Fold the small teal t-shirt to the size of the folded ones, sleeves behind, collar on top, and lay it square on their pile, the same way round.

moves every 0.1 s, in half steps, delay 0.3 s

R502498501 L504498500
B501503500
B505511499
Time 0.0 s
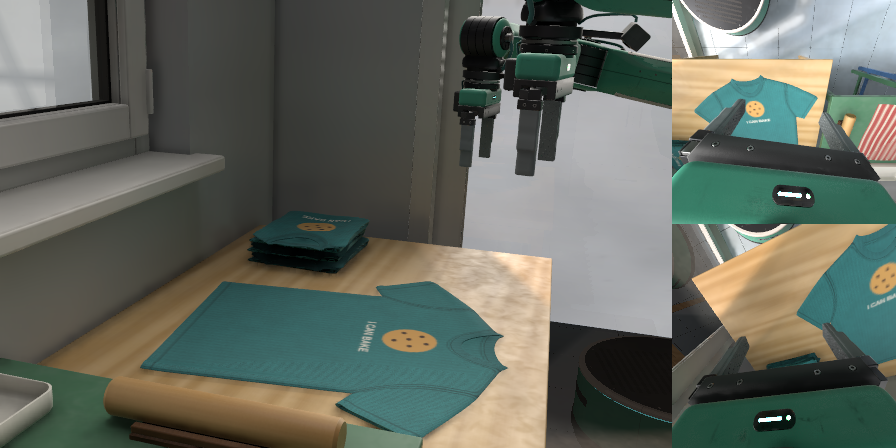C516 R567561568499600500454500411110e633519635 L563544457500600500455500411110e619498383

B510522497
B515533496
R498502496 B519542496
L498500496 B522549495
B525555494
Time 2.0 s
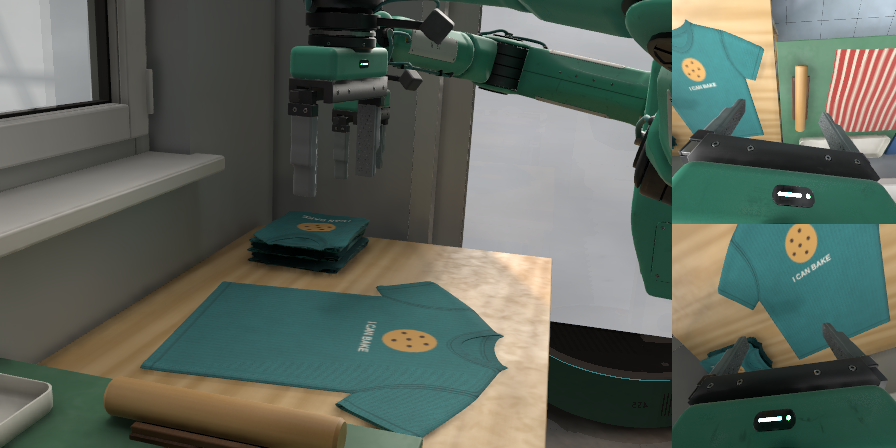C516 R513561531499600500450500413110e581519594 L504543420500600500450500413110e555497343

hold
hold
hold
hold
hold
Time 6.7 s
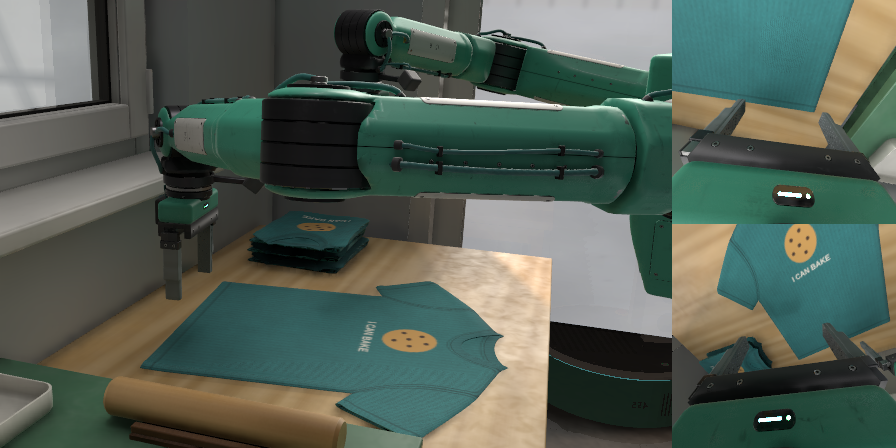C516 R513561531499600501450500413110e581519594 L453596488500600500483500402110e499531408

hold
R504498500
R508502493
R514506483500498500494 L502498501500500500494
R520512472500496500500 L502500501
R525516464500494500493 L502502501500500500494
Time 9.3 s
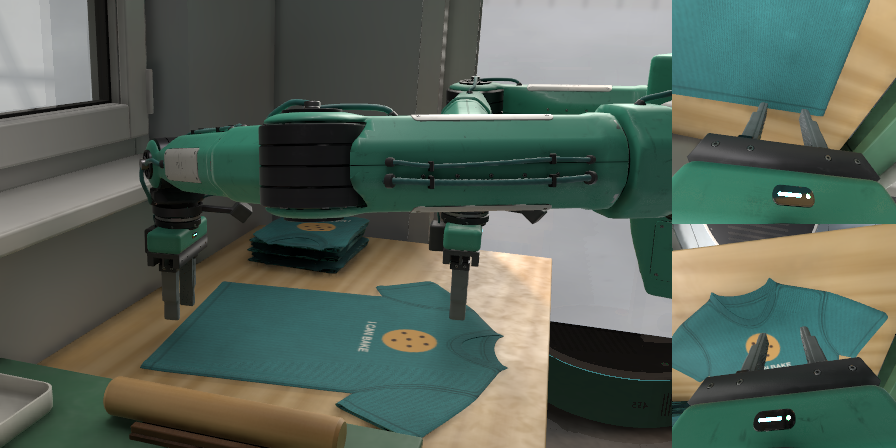C516 R550603476500600501481501402048e566541567 L448609490500600499483500401048e498537414

R507534492 L500520500
R506530494500500500497 L502518501500500500497
R505526498500500500497 L502512501
R505520498 L502508501
R504510500 L504504500
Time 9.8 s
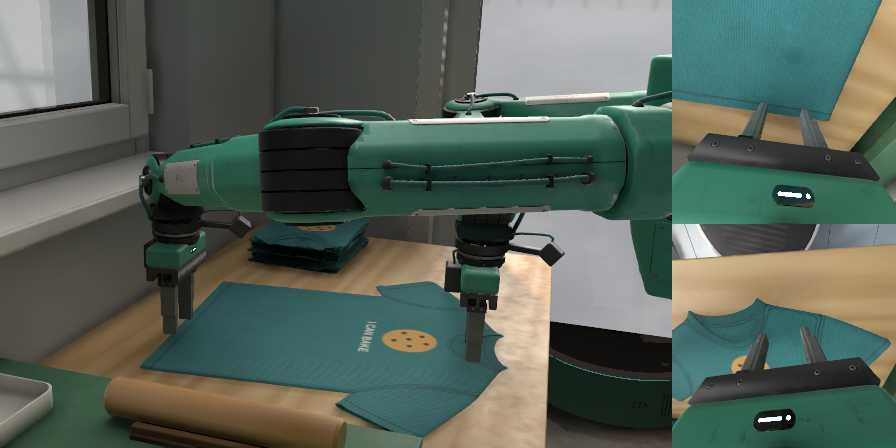C516 R553613472500600500483500402048e565547564 L448615490500600499483500401048e498539415

hold
R502498501
L502498501
hold
hold
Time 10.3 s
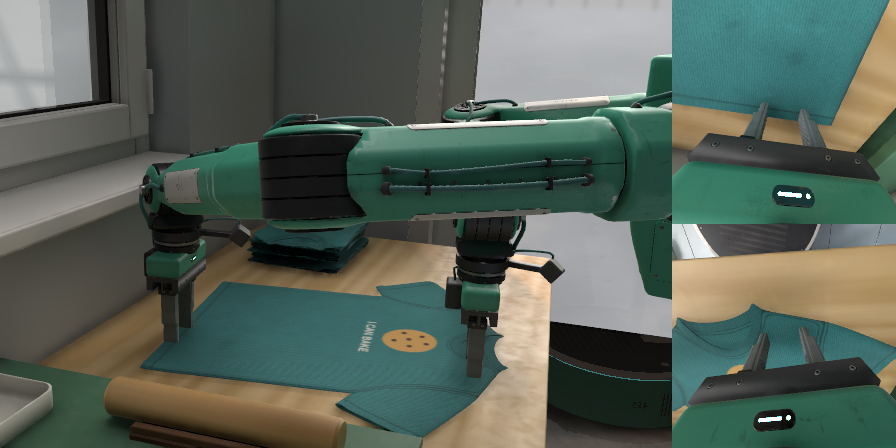C516 R553617472500600500483500402045e565548563 L448617490500600500483500401045e498540415

hold
hold
hold
R504496500
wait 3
R502502501 L503500499
R503506499 L502504501
R505510496 L500508500
R504512493 L500510500
R503512495 L500512500
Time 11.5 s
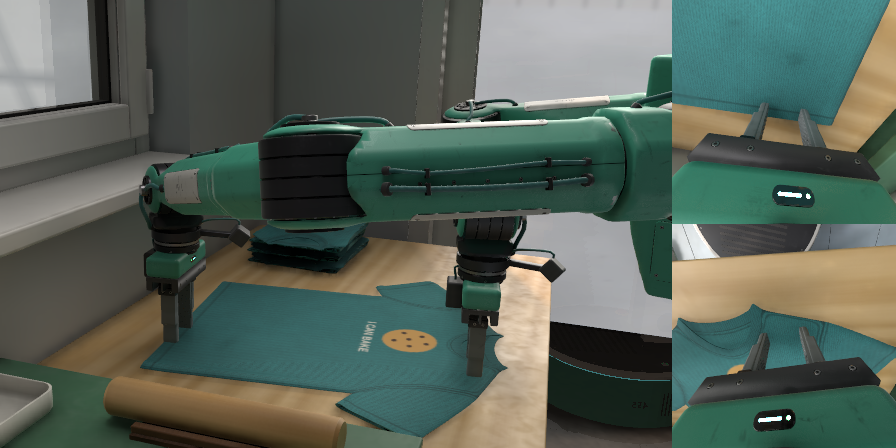C516 R553617472500600500483500402045e565548563 L448617490500600500483500401045e498541416

R503512495 L502510501
R504510498 L502508501
R503508499 L503506499502500501500
R503506499 L503506499
hold
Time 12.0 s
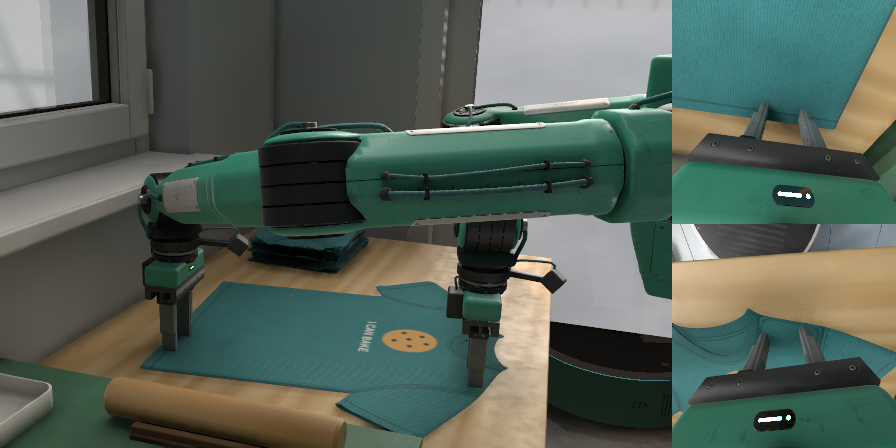C516 R554620471499600500483500402045e565550562 L447620490500600500483500401045e498542417

R503504499
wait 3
L503504499
R503504499498500499500
hold
hold
R503502499500500500495 L503504499500500500495
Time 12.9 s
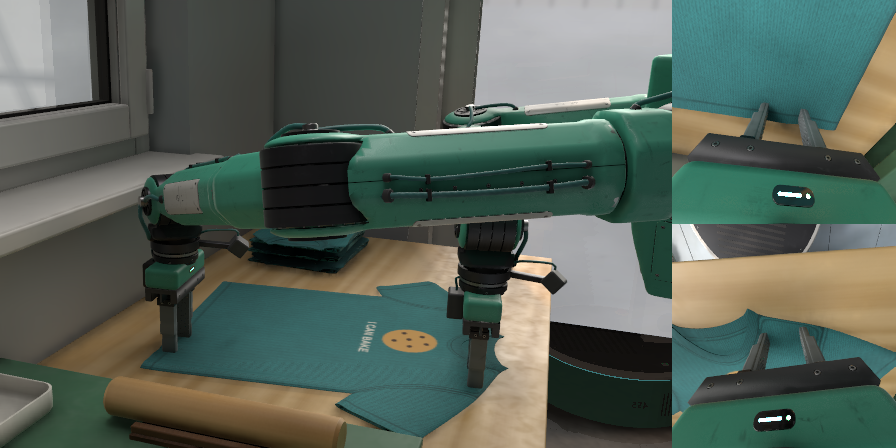C516 R553620470500600500483500402045e565550562 L447621490500600501483501401045e498543416

hold
R503504499
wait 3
R504504500498500499495 L503504499498500499495
L503506499
L503506499500500500497
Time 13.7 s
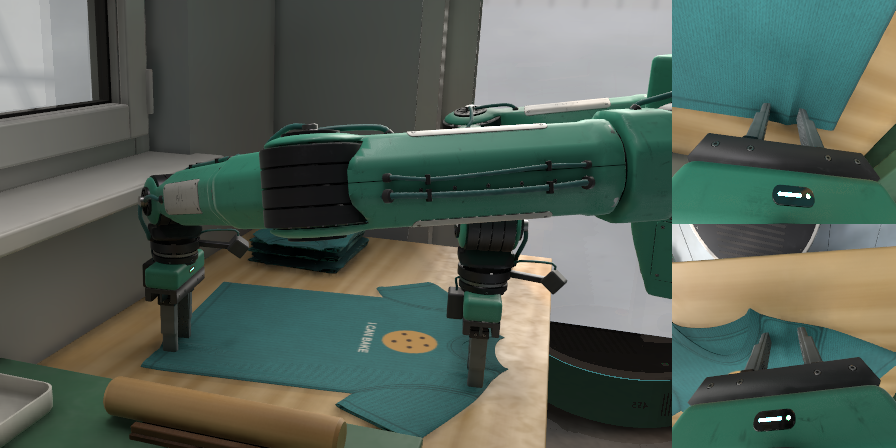C516 R553620470499600500483500402040e565550562 L447621490500600501483501401040e498543416

R502504501500500500497 L503504499
hold
hold
R502504501500500500497 L503506499499500502497
hold
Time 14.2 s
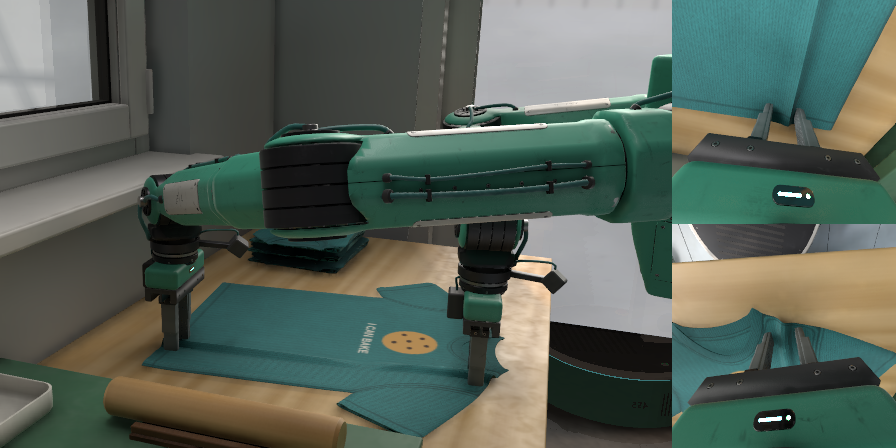C516 R554620470499600500483500402033e565550562 L447621490500600501483501401033e498543416

L503504499
hold
R502504501500500500495 L503504499498500499495
hold
L503506499
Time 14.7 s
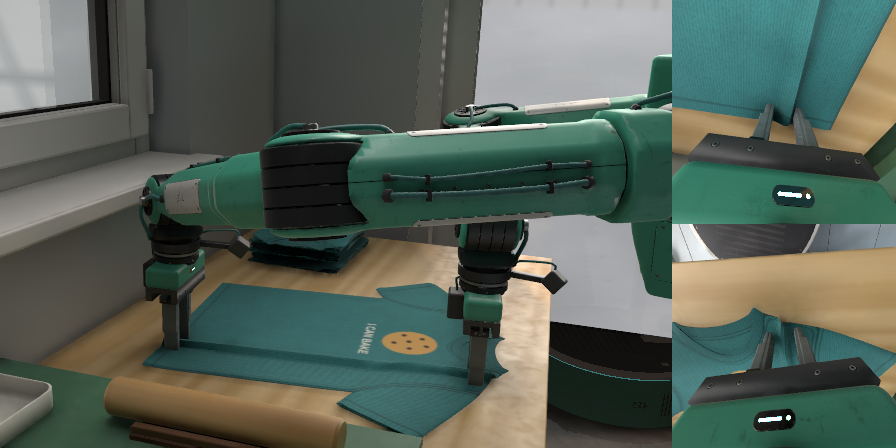C516 R554620470499600500483500402026e565550562 L447621490499600500483500401025e498543416

hold
L503504499
hold
R502502501499500497495 L503506499500500500495
hold
R503504499500500500497 L503504499
L503504499500500500497
hold
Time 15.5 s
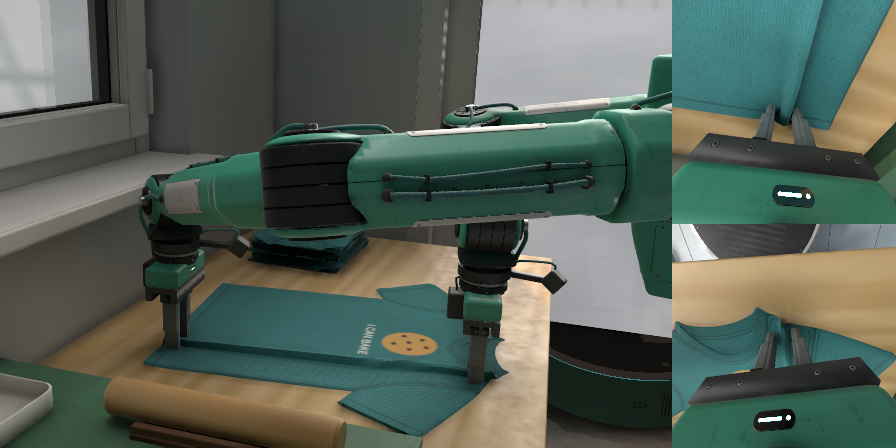C516 R554620470500600500483500402021e565550562 L447621490500600500483500401021e498543416

hold
R503504502500500500497 L503506499498500499497
hold
L503504499
hold
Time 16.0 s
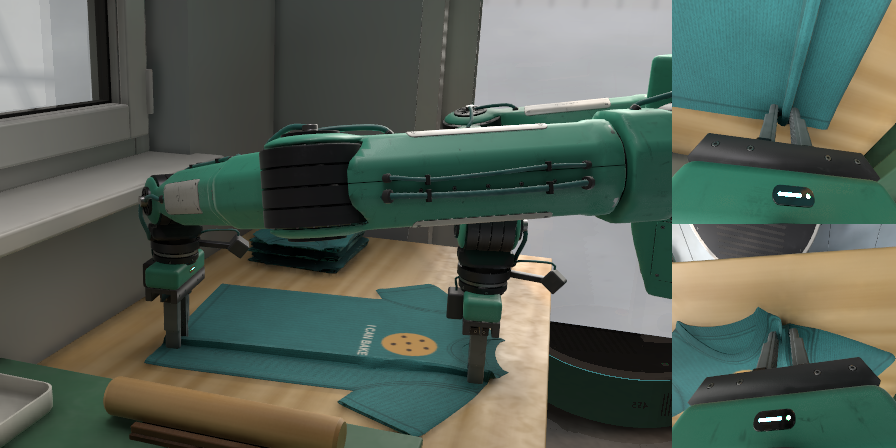C516 R554620470500600500483500402016e565550562 L447621490500600500483500401016e498543416

R502504501500500500495 L503504499500500500494
hold
R502504501500500500497
L503506499
R503504502500500500497 L503506499500500500497
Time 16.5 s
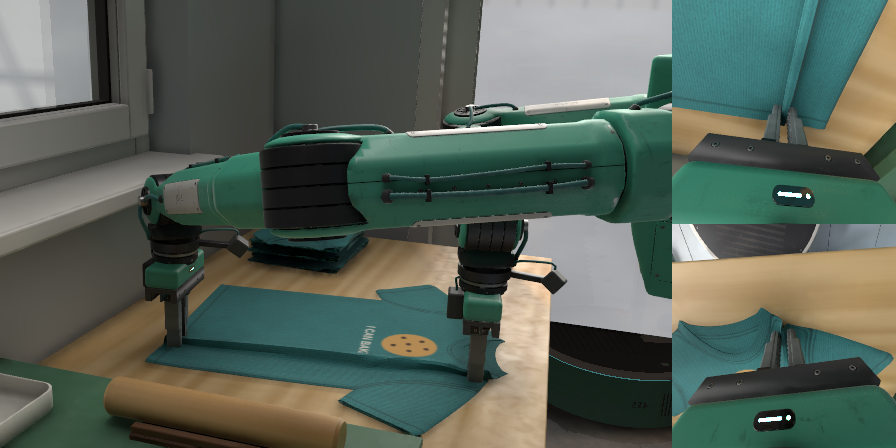C516 R554620470499600500483500401007e565550562 L447620490500600500483500401011e498543416

L503504499
R502498501500500500503 L502498501
hold
hold
hold
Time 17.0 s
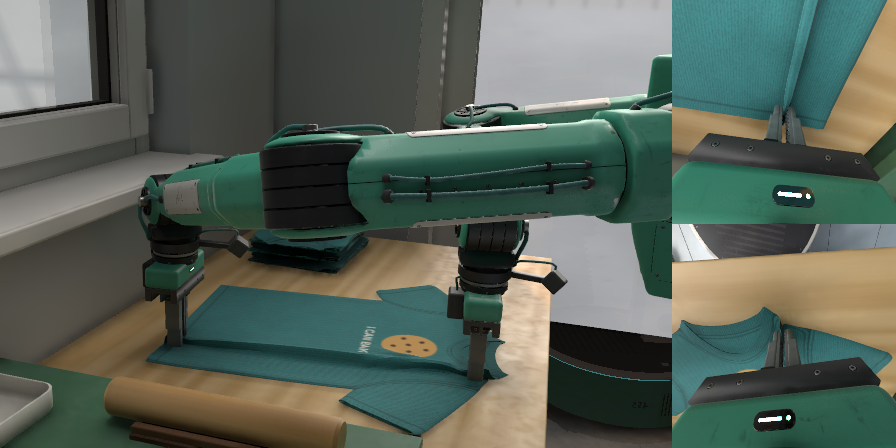C516 R553620470499600500483500401005e565550562 L447620490500600500483500401006e498543416

hold
L503500499500500500495
hold
hold
hold
hold
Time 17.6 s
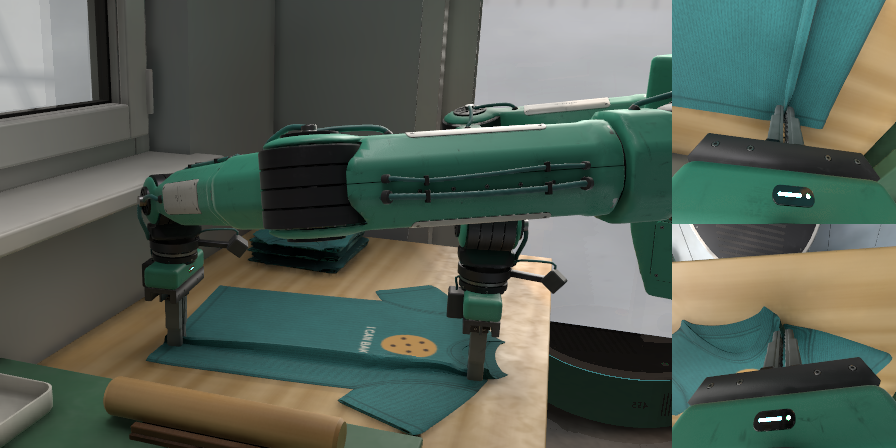C516 R553620470499600500483500401005e565550562 L447620490500600500483500401004e498543416

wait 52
R502500501500500500505
hold
hold
R503500499500500500497
hold
R502500501500500500505
hold
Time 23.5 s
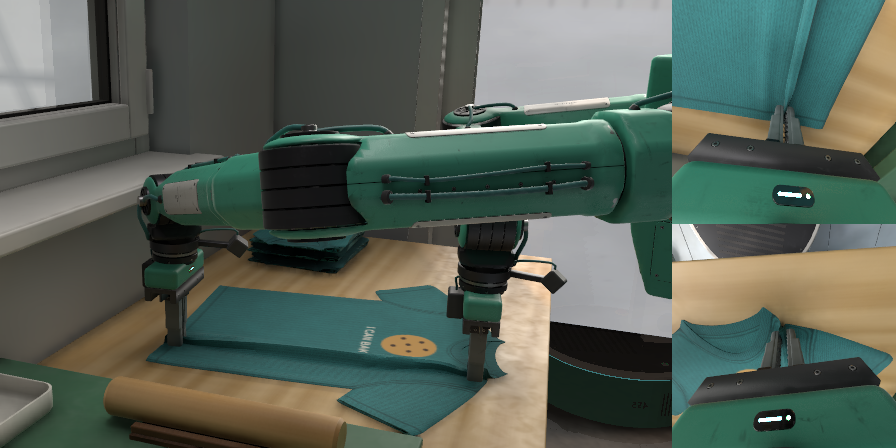C516 R553620470499600500483500401010e565550562 L447620490500600500483500401004e498543416

R502500501500500500497
hold
hold
R502500501500500500505
hold
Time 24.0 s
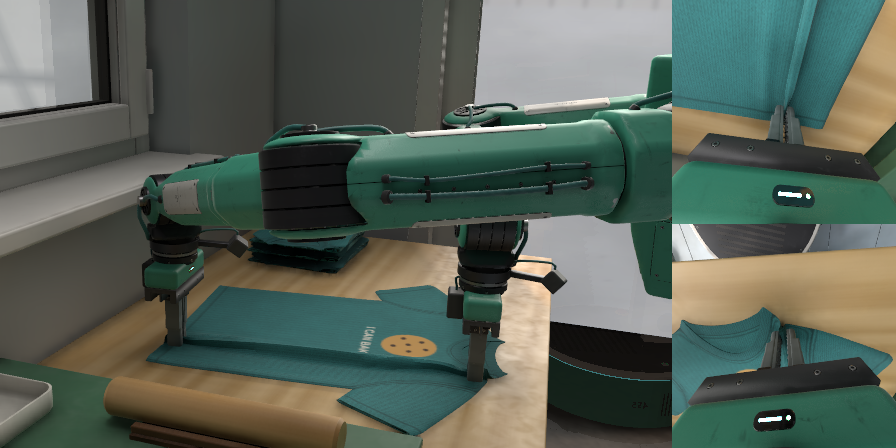C516 R553620470499600500483500401005e565550562 L447620490500600500483500401004e498543416

R503500499500500500497
hold
R502500501499500502505
hold
R502500501500500500500
